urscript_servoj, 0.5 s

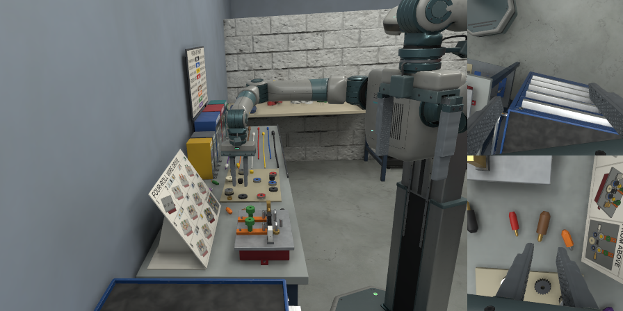R joints 91 40 -99 100 -91 81 -3, 618 -215 139, 0 1 -100, 89 -46 0, 34. L joints -16 128 22 96 126 -88 18, 510 491 449, 0 0 -100, 0 100 0, 128. Torso joints 814. Base. Camera 994 969 684, -27 -91 -33, -95 30 -5
servoj([1.5830, 0.6963, -1.7229, 1.7454, -1.5874, 1.4199, -0.0484]) # right
rq_move(187) # right
servoj([-0.2841, 2.2329, 0.3836, 1.6714, 2.2026, -1.5321, 0.3135]) # left
rq_move(0) # left
set_torso([0.814])
set_base([0.000, 0.000, 0.0000])

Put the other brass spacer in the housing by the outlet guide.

servoj([1.5353, 0.8837, -1.7470, 1.6553, -1.6131, 1.3669, -0.3186]) # right
servoj([-0.2856, 2.2338, 0.3840, 1.6687, 2.2030, -1.5331, 0.3119]) # left
